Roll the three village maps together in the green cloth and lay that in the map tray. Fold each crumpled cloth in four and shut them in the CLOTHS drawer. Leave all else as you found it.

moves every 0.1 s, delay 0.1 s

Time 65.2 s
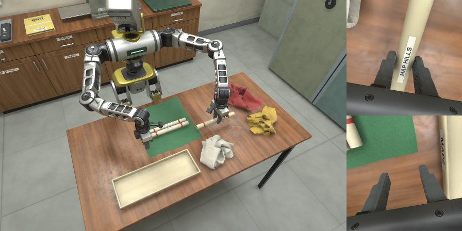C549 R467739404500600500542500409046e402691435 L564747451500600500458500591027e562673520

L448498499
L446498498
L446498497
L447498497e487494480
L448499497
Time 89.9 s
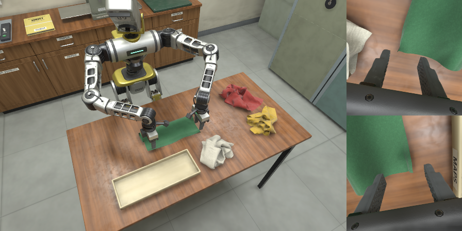C549 R474744411500600500542499409060e406689435 L539744440500600500458500591043e554672508

R516492527 L517477516500509500500
R521493533500500500510 L521478520500512500504
R524493538 L523479523501514500500
R526494540501500500510 L524480524501515500504
R526496539 L523482523500515500500
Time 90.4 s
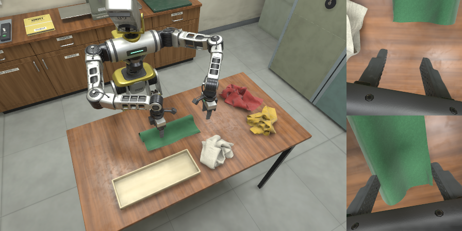C549 R484739429500600500542500409090e411687436 L550731451500600500478500598056e561666520

R524496536500500500510 L521485522500514500504
R519497529 L517488518500512500500
R514498522 L513491513501509500500
R508499512 L507495506
L502498502500501500500
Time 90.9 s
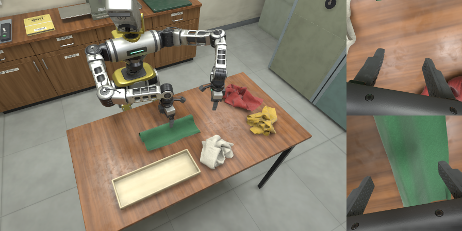C549 R495738445500600500542500409100e423687439 L560724460500600500500500600059e565664532

L500500500
hold
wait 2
R500513500500500500496
R500526500500500500492
R499531500
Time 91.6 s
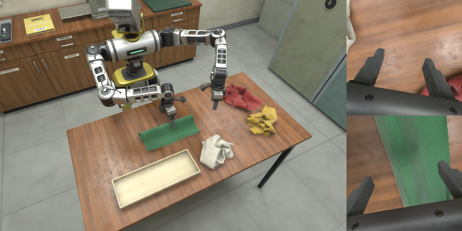C549 R495740445500600500542500409095e423688440 L560724460500600500500500600059e566664532

R500530500
R500526500
R500520500
R500516501
R500514500500500500496
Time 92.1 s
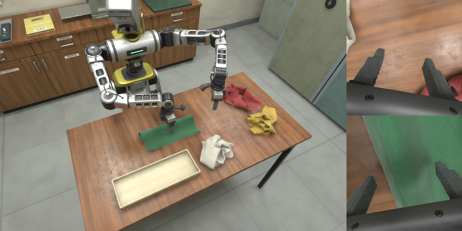C549 R495755445500600500542500409092e423695441 L560724460500600500500500600059e566664532

R500512500
R500508500
R500504500
hold
hold
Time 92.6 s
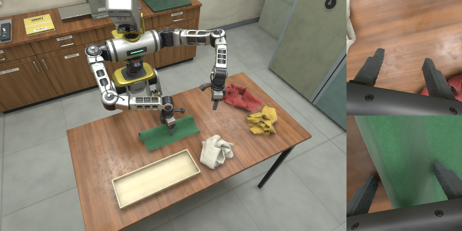C549 R495760445500600500542500409088e423698442 L560724460500600500500500600059e566664532

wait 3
R500500500500500500494
hold
R500500500500500500494
hold
R500500500500500500494
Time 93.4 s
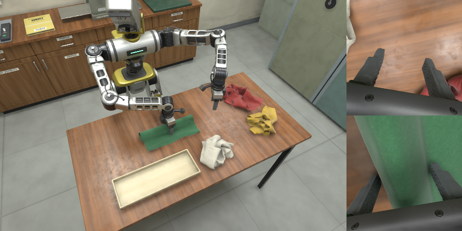C549 R495760445500600500542500409078e423698442 L560724460500600500500500600059e566664532

hold
R500500500500500500494
hold
R500500500500500500494
hold
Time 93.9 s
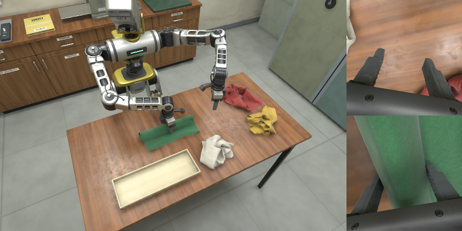C549 R495760445500600500542500409066e423698442 L560724460500600500500500600059e566664532

R500500500500500500494
hold
R499500500500500500494
hold
R500500500500500500494
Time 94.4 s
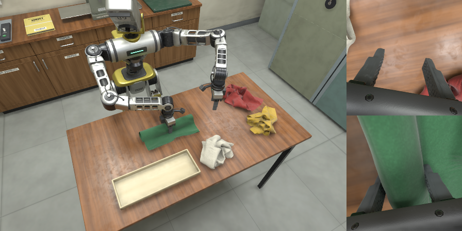C549 R495760445500600500542500409055e423698442 L560724460500600500500500600059e566664532

hold
hold
hold
hold
hold
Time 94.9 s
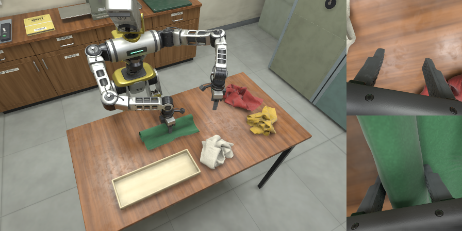C549 R495760445500600500542500409054e423698442 L560724460500600500500500600059e566664532

hold
hold
R500494499
R499487498
R498482498
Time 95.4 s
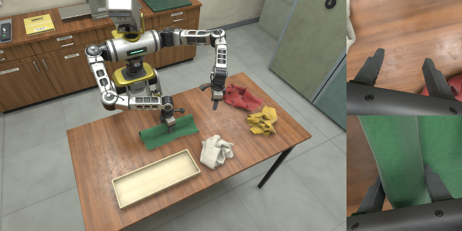C549 R495759445500600500542500409054e423697442 L560724460500600500500500600059e566664532

R497481497
R495480494
R492479491
R488478487499500500500
R485478483497500499500
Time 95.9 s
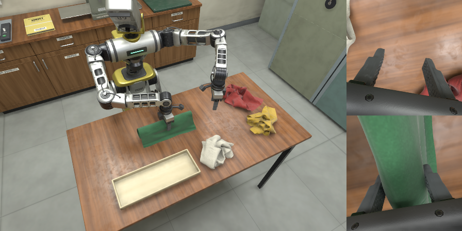C549 R492749442500600500542500409054e420692439 L560724460500600500500500600059e566664532

R483478480497500499500
R482479479498500499500
R483480480498500499500
R484482481497501499500
R487486485
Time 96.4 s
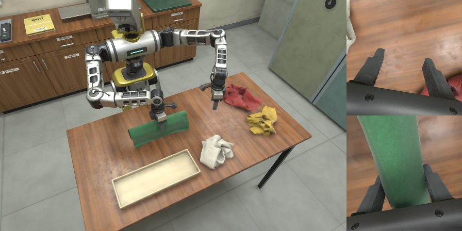C549 R483737432503600495542494410055e410686435 L560724460500600500500500600059e566664532

R490489489498500499500
R494494494
R498498498
hold
hold
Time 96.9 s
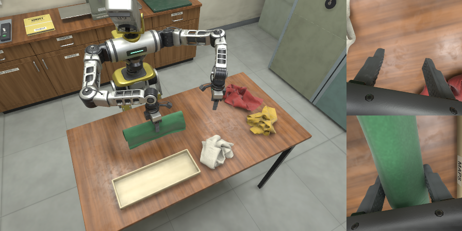C549 R479733426504600492542491410054e405683434 L560724460500600500500500600059e566664532

hold
hold
hold
hold
hold
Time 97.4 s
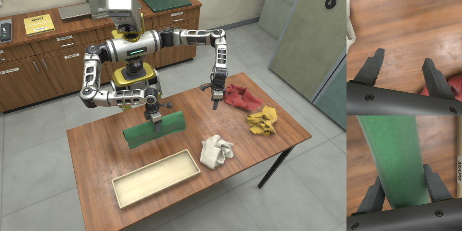C549 R479733426504600492542491410054e405683434 L560724460500600500500500600059e566664532

hold
hold
hold
hold
hold
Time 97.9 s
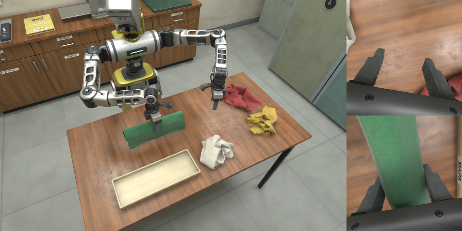C549 R479733426504600492542491410054e405683434 L560724460500600500500500600059e566664532

hold
hold
hold
hold
hold
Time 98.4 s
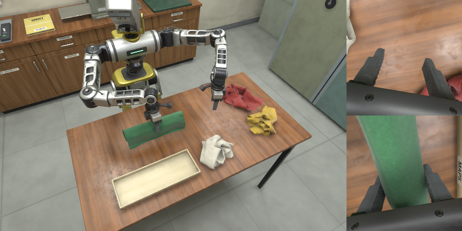C549 R479733426504600492542491410054e405683434 L560724460500600500500500600059e566664532

hold
B501500500
B503500500
B505500500
B506500500
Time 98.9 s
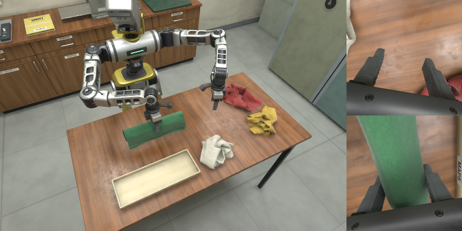C549 R479733426504600492542491410054e405683433 L560724460500600500500500600059e566664532

B507500500
B509500500
B510500500
B510500500
B509500500
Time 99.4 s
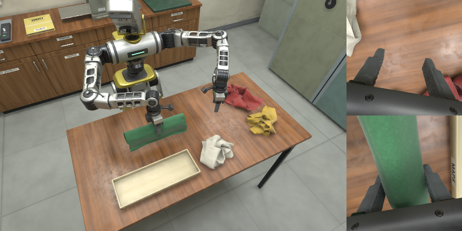C549 R481733422504600492542491410054e407683429 L562724456500600500500500600059e568664528

B509500500
B510500500
B510500500
B509500500
B507500500
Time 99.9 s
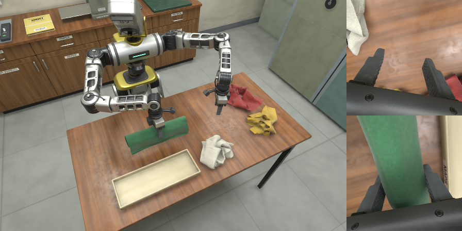C549 R483733417504600492542491410054e409683424 L564724451500600500500500600059e570664523

B506500500
B505500500
B503500500
B502500500
hold
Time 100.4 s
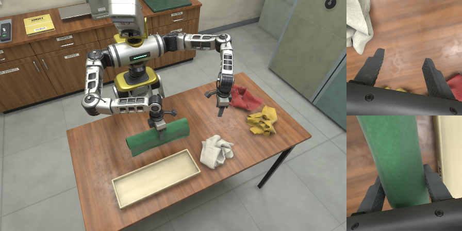C549 R485733414504600492542491410054e410683422 L565724448500600500500500600059e571664520

B502500500
B505500500
B508500500
B509500500
B497500500
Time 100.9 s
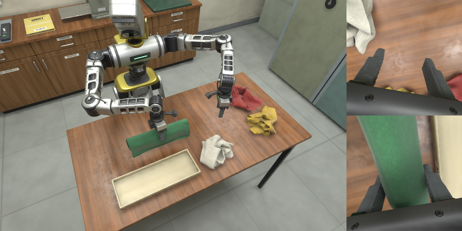C549 R485733413504600492542491410054e411683420 L566724447500600500500500600059e572664519

B492500500
B490500500
hold
hold
hold
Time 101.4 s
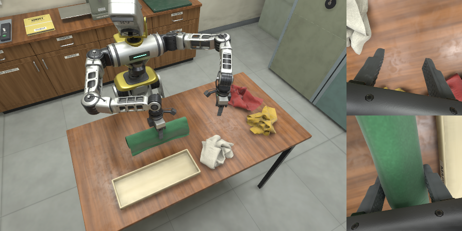C549 R484732416504600492542491410054e410683423 L565724450500600500500500600059e571664521

hold
hold
hold
hold
hold
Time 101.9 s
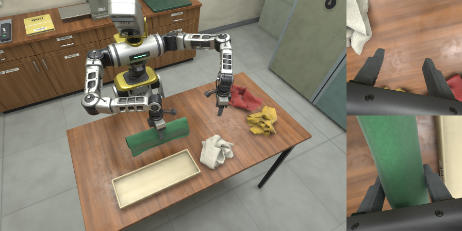C549 R484733415504600492542491410054e410683423 L565724449500600500500500600059e571664521

hold
hold
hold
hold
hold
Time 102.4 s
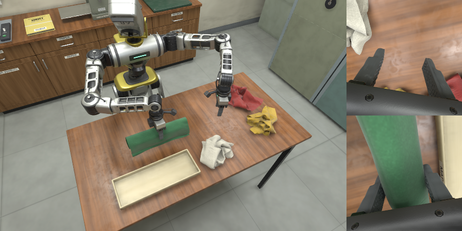C549 R484733415504600492542491410054e410683423 L565724449500600500500500600059e571664521

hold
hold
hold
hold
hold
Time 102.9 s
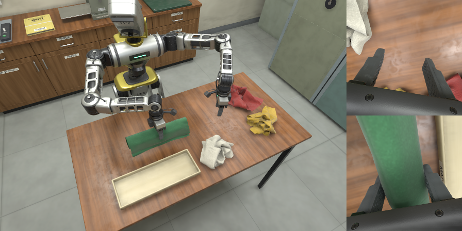C549 R484733415504600492542491410054e410683423 L565724449500600500500500600059e571664521

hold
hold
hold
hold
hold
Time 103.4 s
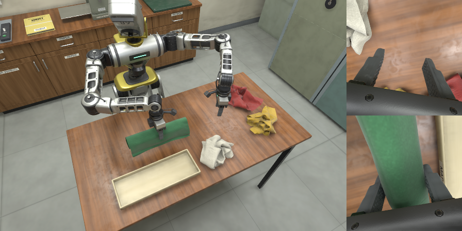C549 R484733415504600492542491410054e410683423 L565724449500600500500500600059e571664521

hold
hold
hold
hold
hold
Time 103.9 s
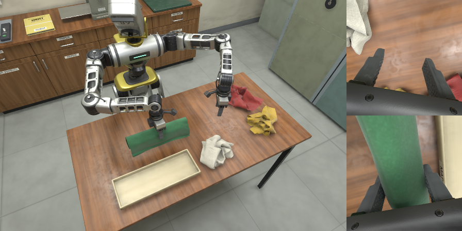C549 R484733415504600492542491410054e410683423 L565724449500600500500500600059e571664521

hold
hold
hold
R494501491
R487503481499500500500
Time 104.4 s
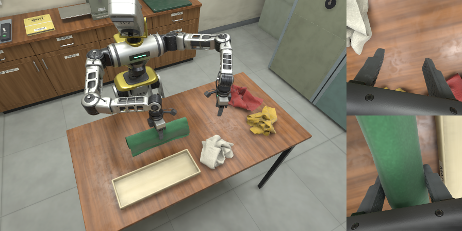C549 R484733415504600492542491410054e410683423 L565724449500600500500500600059e571664521

R481504474499500499500
R479505472498499499500
R480505470498499499500
R482505470498499500500
R488506472498499500500
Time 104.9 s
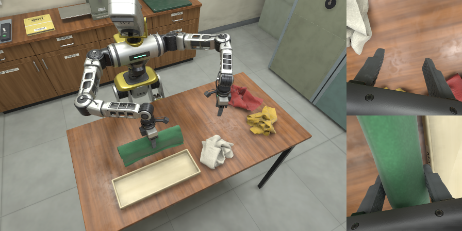C549 R475735402505599490543488410054e401684422 L565724449500600500500500600059e571664521

R494507476498500499500
R501507480498500499500
R506507482
R508508484499500500500
R508509484498500499500
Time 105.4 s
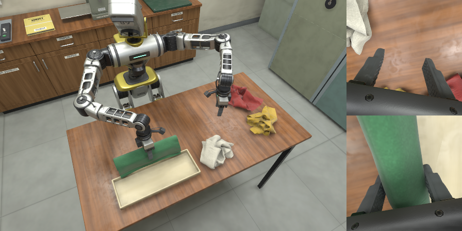C549 R472739389506599487543486411054e402685422 L565724449500600500500500600059e571664521

R508510483498500499500
R509510483498500499500
R510512482497500499500
R510513481497500498500
R509514481497500498500
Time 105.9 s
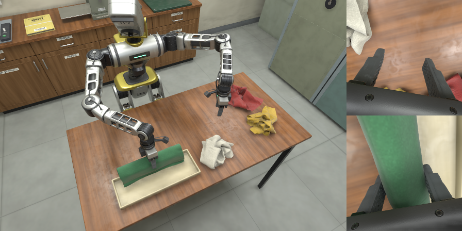C549 R477746379508598484543482411054e410687423 L565724449500600500500500600059e571664521

R508513483496500498500
R507512487
R505510489498500499500
R504508491
R504508492498500500500
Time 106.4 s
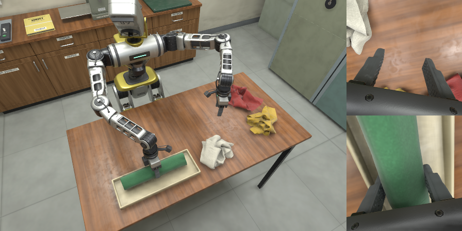C549 R481753371510597479542477412054e419690426 L565724449500600500500500600059e571664521

R504508493
R503507494499500499500
R503504496499500499500
R502503497
R501502498
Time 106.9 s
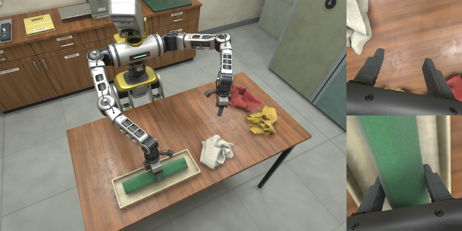C549 R483757367511597477542474413054e424692428 L565724449500600500500500600059e571664521

hold
hold
R500500499500500500490
R500499499500500500510
R500499500500500500504
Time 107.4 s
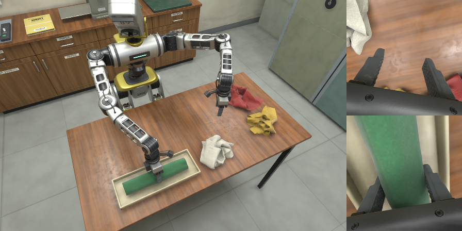C549 R483757366511597477542474413054e426692428 L565724449500600500500500600059e571664521

R500499500
R500499500500500500504
hold
R500499500
R500499500500500500504
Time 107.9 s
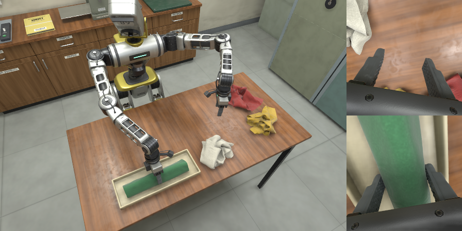C549 R483757366511597477542474413062e426692428 L565724449500600500500500600059e571664521

R500499500
R500499500500500500504
hold
R500499500500500500504
R500499500
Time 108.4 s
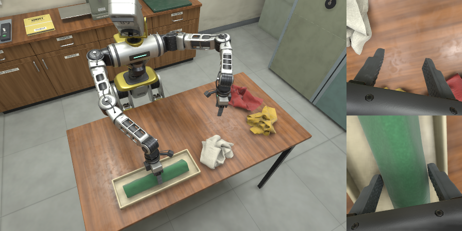C549 R483756366511597477542474413070e426691428 L565724449500600500500500600059e571664521

R500498500500500500509
R500498500
R499497500500500500509
R499497501
R499495501
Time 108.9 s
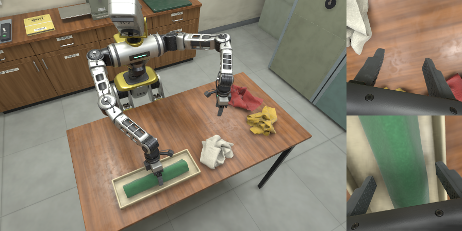C549 R483755366511597477542474413092e425691428 L565724449500600500500500600059e571664521

R499490502
R498484503
R497479505
R497475506500500500503
R497476506
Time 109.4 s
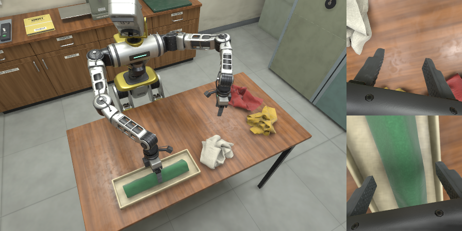C549 R482748368511597477542474413092e420688426 L565724449500600500500500600059e571664521

R497478507
R496483509500498500500
R495486510500496501496
R495488513499493502500
R496489516499490503500
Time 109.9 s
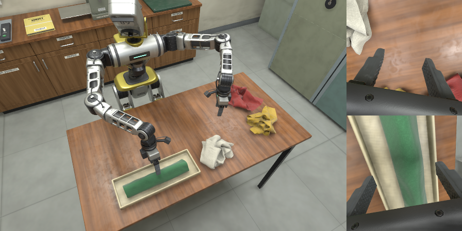C549 R480737372511597477545474414091e413683423 L565724449500600500500500600059e571664521

R495490517499487503500
R495490519499485503495
R495491520499484504500
R496491520498483505500
R496492520498483505500
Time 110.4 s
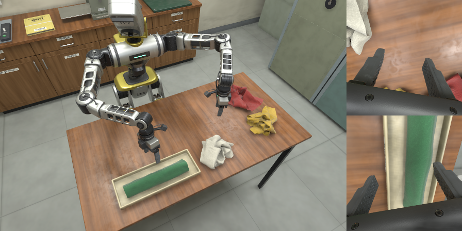C549 R478731382511597477566475429086e404680422 L565724449500600500500500600059e571664521

R496493519499484504496
R497494517499486504500
R497495515499487503500
R497496512499489503500
R498496509499492502500
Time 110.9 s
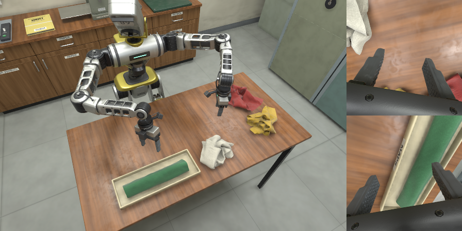C549 R476727392511597476586479453082e399678422 L565724449500600500500500600059e571664521

R499498505
R500499502500499500497
R500500500500500500497
hold
hold
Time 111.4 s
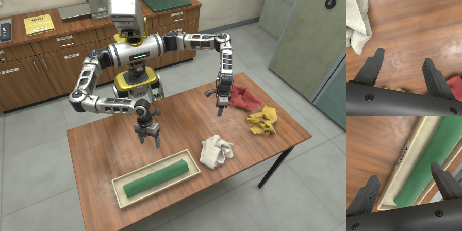C549 R475726395511596476589480460079e398677422 L565724449500600500500500600059e571664521

hold
L497503495500496500496
L493506490500491500492
L490509487500488500500
L488509485500485500487
L487510483500484500500
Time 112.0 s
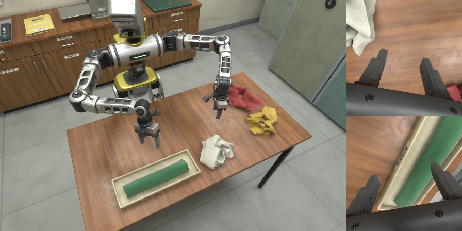C549 R475726395511596476589480460079e398677422 L562727445500600500486500599046e569664517

L486511482500483500496
L486512481500482500500
L485513480500482500496
L486513480500482500500
L487514481500483500496
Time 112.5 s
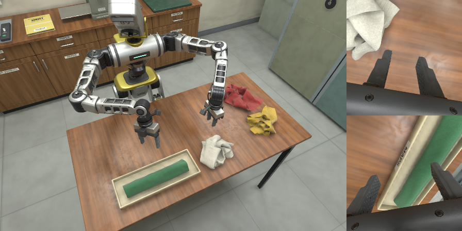C549 R475726395511596476589480460079e398677422 L554733434500600500454499589038e564667506

L488515483499484499500
L489516484499486499495
L492517486500488500500
L494519488500490500500
L496523489500492500500
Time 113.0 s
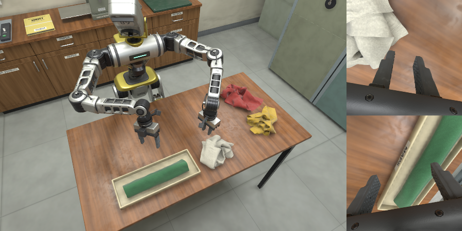C549 R475726395511596476589480460079e398677422 L548742426500600500431500572029e558671496

L498527491500494500500
L499528493500495500500
L500526494499497500500
L500520496499499500500
L500514498
